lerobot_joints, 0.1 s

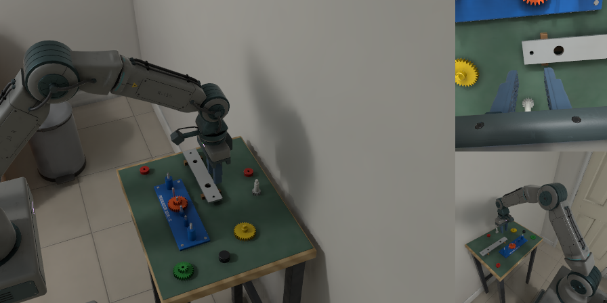R joints 7 37 5 85 -4 58 -2, 633 -40 101, 0 0 -100, -1 100 0, 31. Torso joints 499. Base. Camera 333 -948 1014, 26 70 -66, 93 -37 -2
{"j1.pos": 7.5, "j2.pos": 37.1, "j3.pos": 5.2, "j4.pos": 85.4, "j5.pos": -3.8, "j6.pos": 57.6, "j7.pos": -1.9, "grip.pos": 28, "t1.pos": 499.3, "forward.pos": 0.0, "left.pos": 0.0, "turn_left.pos": 0.0}

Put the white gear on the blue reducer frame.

{"j1.pos": 7.1, "j2.pos": 44.9, "j3.pos": 4.9, "j4.pos": 71.4, "j5.pos": -4.0, "j6.pos": 63.6, "j7.pos": -2.5, "grip.pos": 27, "t1.pos": 499.3, "forward.pos": 0.1, "left.pos": 0.0, "turn_left.pos": 0.0}
